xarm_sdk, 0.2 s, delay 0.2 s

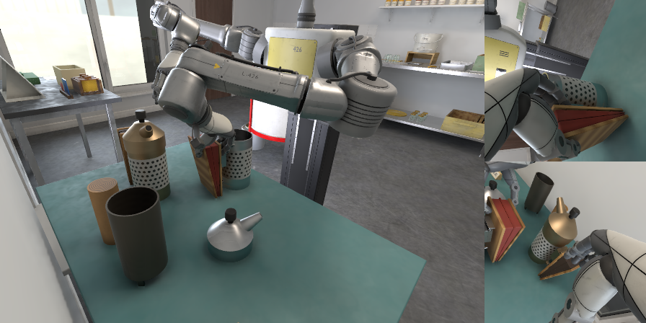R 523 -141 243, 0 0 -100, 91 42 0, 103, tips 9 -8 133, 25 111 135, 6 111 135, -11 111 131. L 559 113 154, -7 -51 -86, 99 -14 0, 50, tips 13 -15 134, 25 -81 136, 6 -81 135, -11 -81 132. Camera 920 630 461, -60 -65 -47, -75 66 4
right.set_servo_cartesian([522.8, -141.1, 242.9, 179.7, 0.0, 114.8])
right.set_gripper_position(841)
right.move_thumb(9.1, -8.1, 133.1)
right.move_index(25.3, 110.6, 135.4)
right.move_middle(6.2, 110.9, 135.4)
right.move_ring(-11.2, 111.0, 131.5)
left.set_servo_cartesian([558.7, 113.0, 154.2, 179.8, 31.1, 81.7])
left.set_gripper_position(410)
left.move_thumb(12.7, -14.6, 134.1)
left.move_index(24.6, -80.8, 135.6)
left.move_middle(6.4, -80.9, 135.2)
left.move_ring(-11.2, -80.6, 131.5)

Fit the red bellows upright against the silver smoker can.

right.set_servo_cartesian([522.9, -141.2, 242.8, 179.8, 0.0, 114.8])
right.move_thumb(8.8, -7.5, 133.0)
right.move_index(25.2, 110.8, 135.9)
right.move_middle(6.2, 111.1, 135.4)
right.move_ring(-11.2, 111.2, 131.4)
left.set_servo_cartesian([558.7, 113.0, 154.4, 179.8, 31.1, 81.7])
left.set_gripper_position(547)
left.move_thumb(11.6, -8.2, 134.2)
left.move_index(24.6, -92.5, 135.6)
left.move_middle(6.4, -92.5, 135.2)
left.move_ring(-11.2, -92.3, 131.5)
